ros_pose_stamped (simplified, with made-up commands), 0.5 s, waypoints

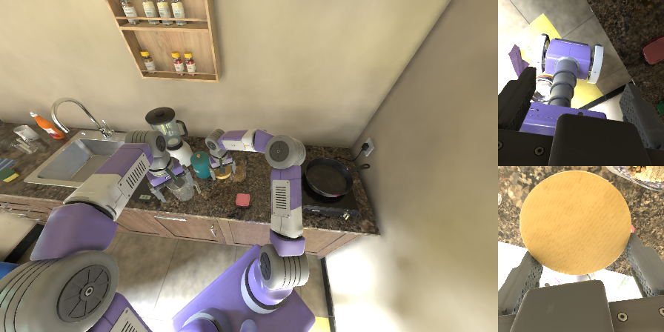R 493 -256 200, 0 0 -100, -27 -96 0, 93. L 428 -38 360, 0 0 -100, 0 -100 0, 94. Camera 29 -47 874, 49 -39 -78, -63 -78 0
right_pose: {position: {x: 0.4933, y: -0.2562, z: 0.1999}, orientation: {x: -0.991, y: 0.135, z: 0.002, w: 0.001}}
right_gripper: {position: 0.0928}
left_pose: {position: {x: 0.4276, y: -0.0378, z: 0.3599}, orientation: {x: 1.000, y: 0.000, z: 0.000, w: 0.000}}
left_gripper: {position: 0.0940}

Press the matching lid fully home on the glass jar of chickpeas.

right_pose: {position: {x: 0.5218, y: -0.3577, z: 0.2116}, orientation: {x: -0.977, y: 0.214, z: 0.000, w: 0.002}}
right_gripper: {position: 0.0860}
left_pose: {position: {x: 0.4278, y: -0.0382, z: 0.3598}, orientation: {x: 1.000, y: 0.000, z: 0.000, w: 0.000}}
